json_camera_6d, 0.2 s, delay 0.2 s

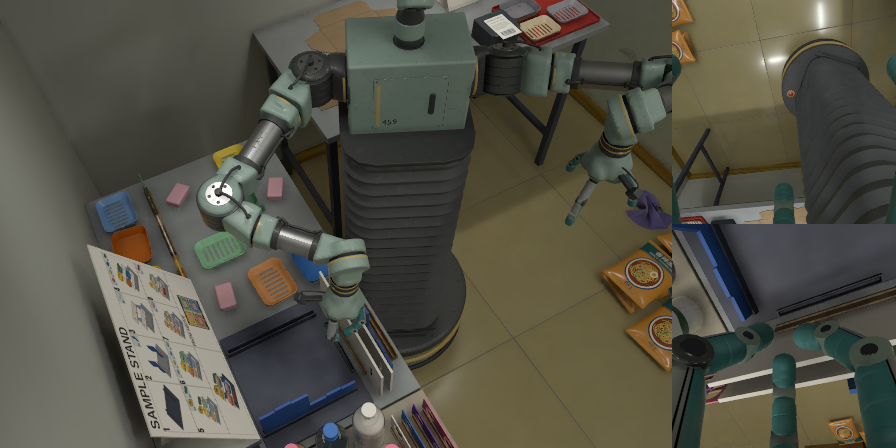R 7 239 1381, -6 73 69, 43 -60 67, 17, tips 0 -17 147, 14 9 147, -14 8 146. L 533 -60 1293, 4 57 82, -67 62 -40, 142, tips 0 82 147, 71 -41 147, -71 -41 147. Base. Camera 1419, -4 -58 -82
{"right": {"position": [0.007, 0.239, 1.381], "rotation": [-0.899, -0.338, 0.277, 0.433, -0.599, 0.673], "gripper": 0.017, "thumb": [0.000, -0.017, 0.147], "index": [0.014, 0.009, 0.147], "middle": [-0.014, 0.008, 0.146]}, "left": {"position": [0.533, -0.060, 1.293], "rotation": [0.737, 0.534, -0.414, -0.674, 0.622, -0.399], "gripper": 0.142, "thumb": [0.000, 0.082, 0.147], "index": [0.071, -0.041, 0.147], "middle": [-0.071, -0.041, 0.147]}, "base": [0.000, 0.000, 0.000]}

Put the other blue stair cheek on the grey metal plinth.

{"right": {"position": [0.058, 0.181, 1.423], "rotation": [-0.575, -0.658, 0.487, 0.793, -0.300, 0.530], "gripper": 0.018, "thumb": [0.000, -0.017, 0.146], "index": [0.014, 0.009, 0.146], "middle": [-0.014, 0.009, 0.146]}, "left": {"position": [0.534, -0.060, 1.293], "rotation": [0.737, 0.534, -0.414, -0.674, 0.622, -0.399], "gripper": 0.142, "thumb": [0.000, 0.082, 0.147], "index": [0.071, -0.041, 0.147], "middle": [-0.071, -0.041, 0.147]}, "base": [0.000, 0.000, 0.000]}
